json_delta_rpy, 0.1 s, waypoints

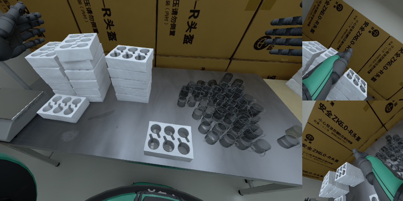R 387 -206 557, 29 95 -15, 91 -32 -26, 29, tips 56 104 74, 26 140 101, 5 155 100, -17 145 97, -40 123 85. L 420 338 518, 66 -72 -20, -75 -64 -16, 28, tips 56 -104 74, 27 -140 101, 5 -154 102, -18 -145 97, -40 -122 86. Camera 94 10 627, 67 9 -74, 13 -99 0

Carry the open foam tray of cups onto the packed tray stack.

{"right": {"position": {"x": 8.5, "y": -8.2, "z": -66.2}, "rotation": {"roll": 1.7, "pitch": 4.2, "yaw": 1.6}, "thumb": {"thumb_x": 0.4, "thumb_y": -0.2, "thumb_z": 0.1}, "index": {"index_x": 0.2, "index_y": 2.7, "index_z": -3.6}, "middle": {"middle_x": 0.0, "middle_y": -0.2, "middle_z": 0.4}, "ring": {"ring_x": -0.1, "ring_y": -0.5, "ring_z": 0.7}, "little": {"little_x": -0.1, "little_y": 0.0, "little_z": 0.0}}, "left": {"position": {"x": 30.8, "y": -46.2, "z": -63.5}, "rotation": {"roll": -1.7, "pitch": 3.4, "yaw": -1.1}, "thumb": {"thumb_x": 0.1, "thumb_y": 0.1, "thumb_z": 0.0}, "index": {"index_x": 0.0, "index_y": -2.8, "index_z": -3.7}, "middle": {"middle_x": 0.2, "middle_y": 0.6, "middle_z": 0.6}, "ring": {"ring_x": 0.1, "ring_y": 0.6, "ring_z": 0.7}, "little": {"little_x": -0.1, "little_y": -0.1, "little_z": -1.3}}}
